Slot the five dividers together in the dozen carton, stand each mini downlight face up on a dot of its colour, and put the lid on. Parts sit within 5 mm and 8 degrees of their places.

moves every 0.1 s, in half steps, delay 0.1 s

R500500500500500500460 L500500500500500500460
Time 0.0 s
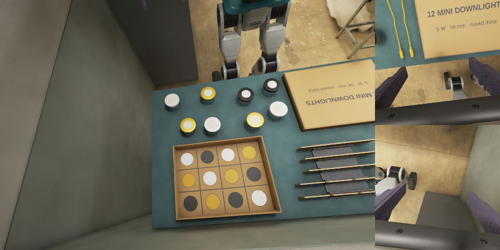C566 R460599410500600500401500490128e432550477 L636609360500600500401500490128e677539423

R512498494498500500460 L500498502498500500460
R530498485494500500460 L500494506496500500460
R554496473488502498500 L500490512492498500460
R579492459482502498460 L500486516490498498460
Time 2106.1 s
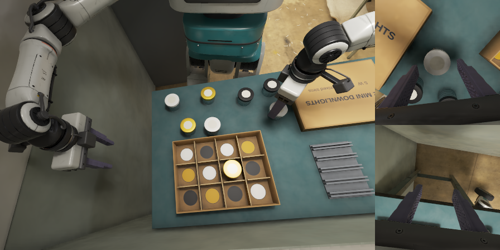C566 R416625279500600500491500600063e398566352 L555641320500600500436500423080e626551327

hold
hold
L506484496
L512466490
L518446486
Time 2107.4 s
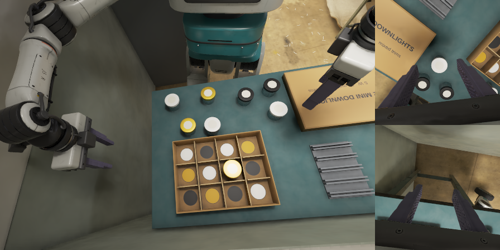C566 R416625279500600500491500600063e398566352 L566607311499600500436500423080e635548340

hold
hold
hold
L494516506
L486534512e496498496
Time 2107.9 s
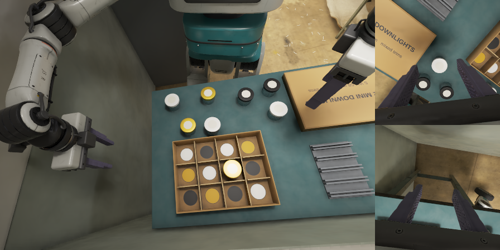C566 R416625279500600500491500600063e398566352 L566606310500600500436500423080e635547340

L478554518e492498490
L470570525
L466584529
L466592529
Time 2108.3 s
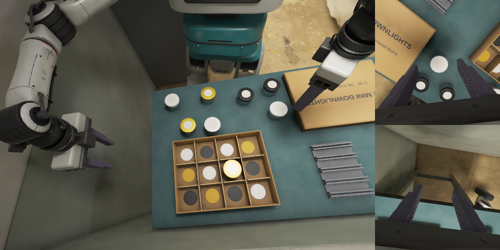C566 R416625279500600500491500600063e398566351 L562617314500600500436500423080e633547337

L470586525
L478574518e475510468
L488556510
L494538504
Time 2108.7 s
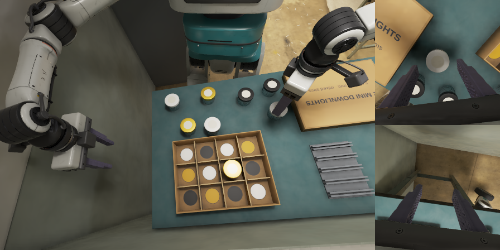C566 R416625279500600500491500600063e398566351 L556636319501600500436500423080e628550329

L498518502
L500506500
hold
hold
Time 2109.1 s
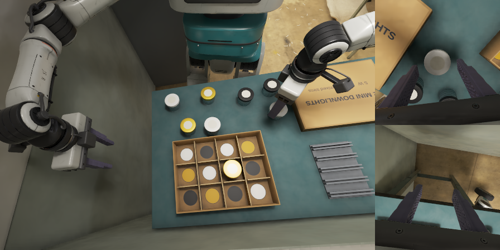C566 R416625279500600500491500600063e398566351 L555641320500600500436500423080e626551327

L506484496
L510466490
L518446486
L524430482
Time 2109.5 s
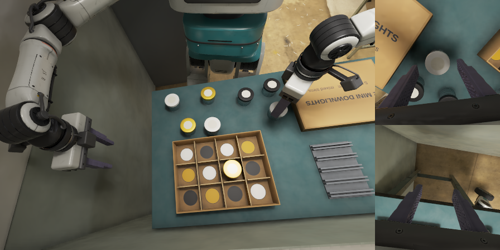C566 R416625279500600500491500600063e398566351 L556636318500600500436500423080e628551329

L528414476
L532406473e519482534
L530412475e512480528
L526424480
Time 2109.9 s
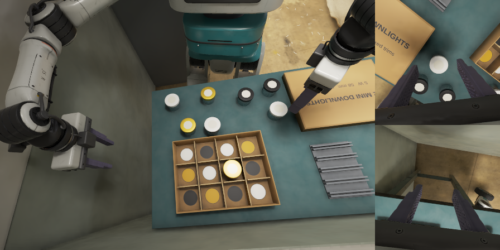C566 R416625279500600500491500600063e398566352 L563617313499600500436499423080e634549337

L520446486
L512464490
L506482494
hold
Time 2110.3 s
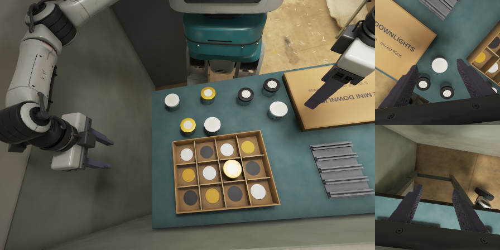C566 R416625279500600500491500600063e398566352 L566606310500600500436500423080e635547340

hold
hold
L494516506
L486534512
L476554518
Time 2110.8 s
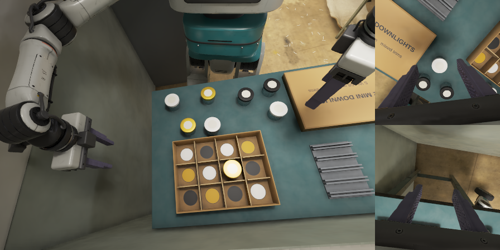C566 R416625279500600500491500600063e398566351 L566607311500600500436500423080e635547340

L470570525
L466584529500498500500e482502472
L464590529e471502462
L470586525e473510462
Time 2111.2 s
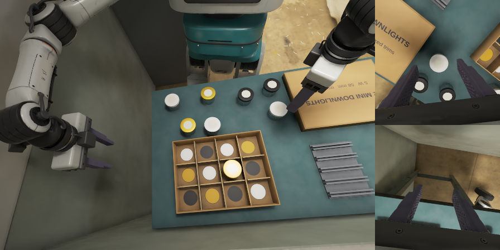C566 R416625279500600500491500600063e398566351 L560622316501600500437500423080e632548335

L480574518e479514470
L488556510
L494538504
L498520500
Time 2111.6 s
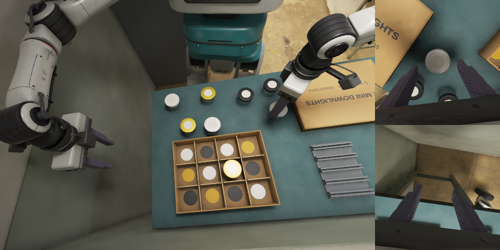C566 R416625279500600500491500600063e398566351 L555638320501600500437500423080e626550328

L500506500
hold
hold
L504484496
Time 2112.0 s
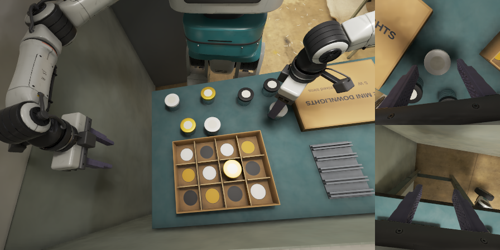C566 R416625279500600500491500600063e398566351 L555641320500600500437500423080e626551327

L510466490
L518446484
L524430480
L530414477
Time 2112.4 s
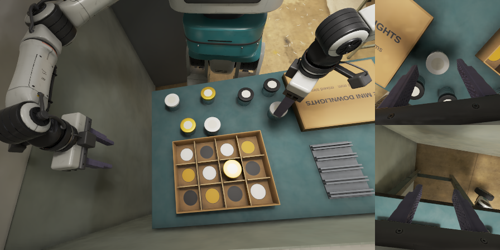C566 R416625279500600500491500600063e398566352 L558632317500600500437500423080e629550331

L532406473e525484538
L530412475e514482528
L526426480e508488518
L520446486e502490510
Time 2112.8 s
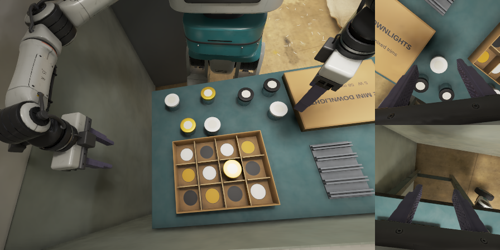C566 R416625279500600500491500600063e398566352 L564612312499600500437499423080e634547339

L512464490
L506482494
hold
hold
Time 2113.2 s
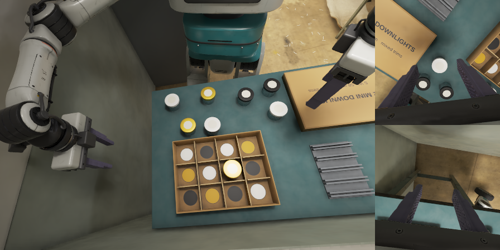C566 R416625279500600500491500600063e398566352 L567606310500600500437500423080e635546341

hold
L492516506
L484532512
L478552518
L470570525
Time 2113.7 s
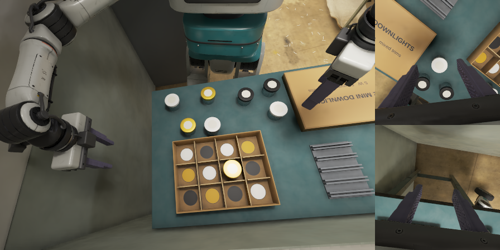C566 R416625279500600500491500600063e398566352 L565609311500600500437500423080e634546339

L466586527e481508470
L464592529e475506464
L470586525500502502500e477508466
L480574518
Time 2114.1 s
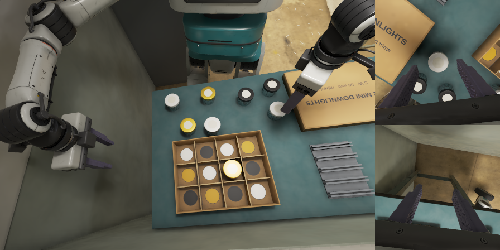C566 R416625279500600500491500600063e398566351 L558627317501600500437500422080e630548333

L488556510
L494538504
L498520502
hold
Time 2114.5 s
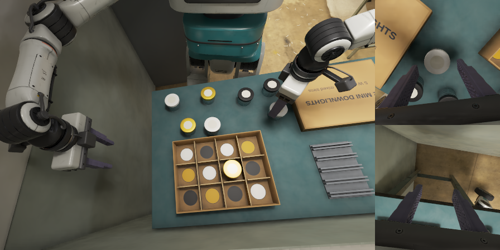C566 R416625279500600500491500600063e398566351 L555640320500600500436500423080e626550327

hold
hold
hold
L504484494
L510466490
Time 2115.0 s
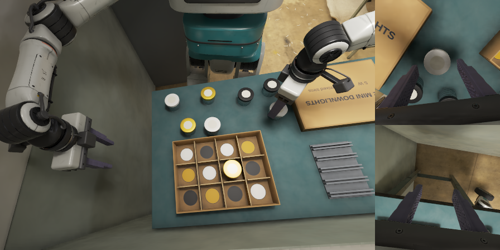C566 R416625279500600500491500600063e398566352 L555641320500600500436500423080e626551327

L518446486
L524430482
L530414475e523484538
L532406473e521482536
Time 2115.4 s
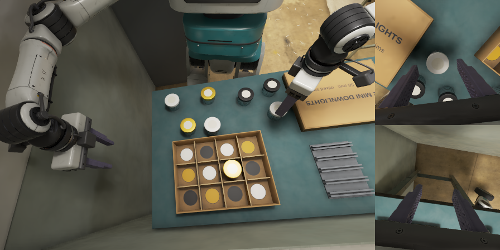C566 R416625279500600500491500600063e398566352 L558630317499600500436500423080e631550333

L530412475e514486528
L526426480
L520446484
L512464490
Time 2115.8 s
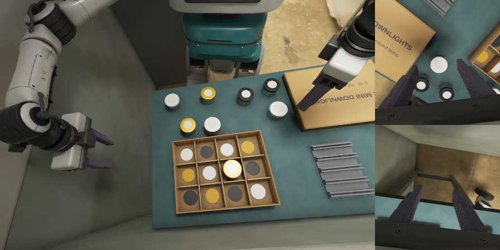C566 R416625279500600500491500600063e398566352 L565611312499600500436499423080e635547340

L506482496
hold
hold
hold
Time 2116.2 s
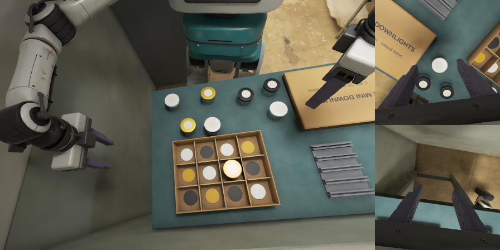C566 R416625279500600500491500600063e398566352 L566606310500600500436500423080e635546341

L494516504
L486532510
L478552518
L470572525
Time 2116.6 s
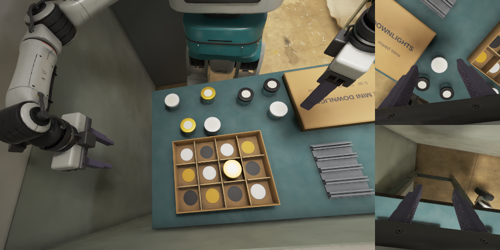C566 R416625279500600500491500600063e398566352 L564610312500600500436500423080e635546340

L466586529e477504470
L464592529e473500464
L470584525
L480574518
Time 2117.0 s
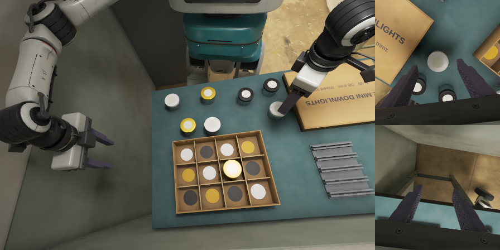C566 R416625279500600500491500600063e398566351 L557629318501600500436500423080e630547333

L488556510
L494538504
L498520502
hold
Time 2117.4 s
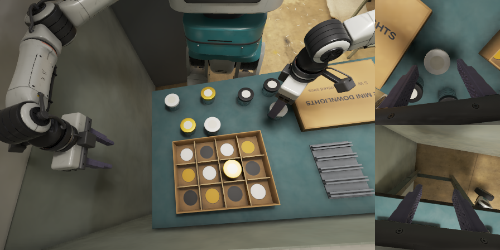C566 R416625279500600500491500600063e398566351 L555641320500600500436500423080e626550327

hold
hold
hold
L506484494
L512468490
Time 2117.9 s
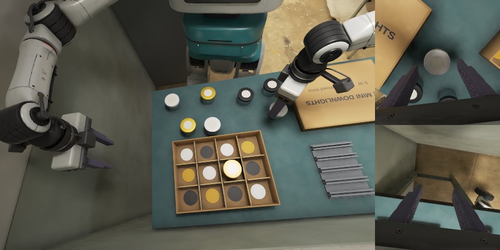C566 R416625279500600500491500600063e398566352 L555640320500600500436500423080e626551327

L518448486
L524430482e523482536
L528414476
L530406473
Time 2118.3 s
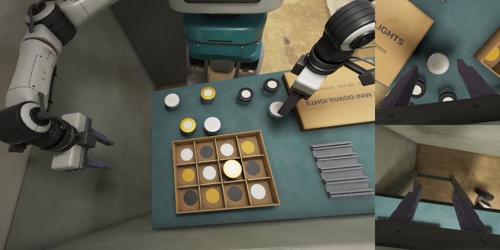C566 R416625279500600500491500600063e398566352 L559627316499600500436499423080e631549333

L530412475500500498500
L526424480
L520444484
L512464490
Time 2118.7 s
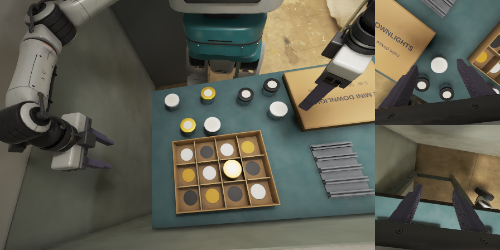C566 R416625279500600500491500600063e398566352 L565609311500600500436499423080e635547340

L506484496
L502494498
hold
hold
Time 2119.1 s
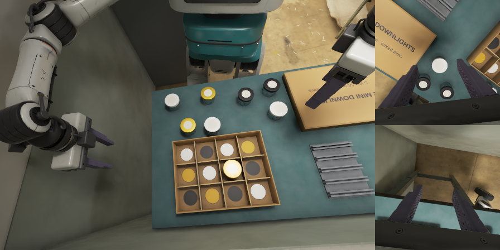C566 R416625279500600500491500600063e398566352 L566606310500600500436500423080e635546340

L494516504
L486534510e496498494
L478554518e492498488
L470570525
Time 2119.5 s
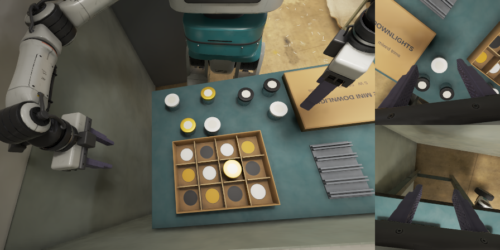C566 R416625279500600500491500600063e398566352 L564611312500600500436500423080e634546340

L466586529
L464592529
L470586525e473512462
L478574518e477512468
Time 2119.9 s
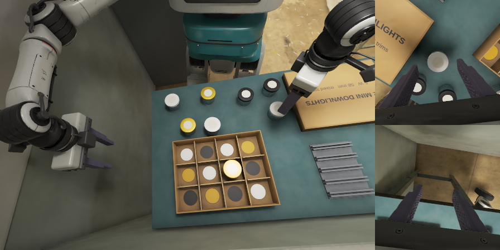C566 R416625279500600500491500600063e398566352 L557629318501600500436500423080e630547333

L488556510e484512478
L496538504e494518488
L498520502e498516494
hold
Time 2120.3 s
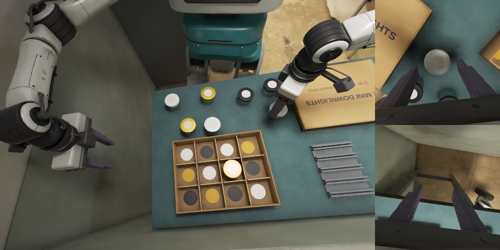C566 R416625279500600500491500600063e398566351 L555641320501600500436500423080e626550327

hold
hold
L506484496
L512466490
L518446484
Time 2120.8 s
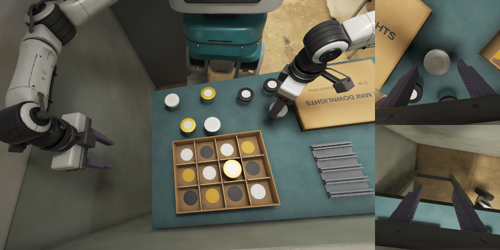C566 R416625279500600500491500600063e398566352 L555640319500600500436500423080e627551328

L524430480
L530414477
L532406473
L530412475e514484528
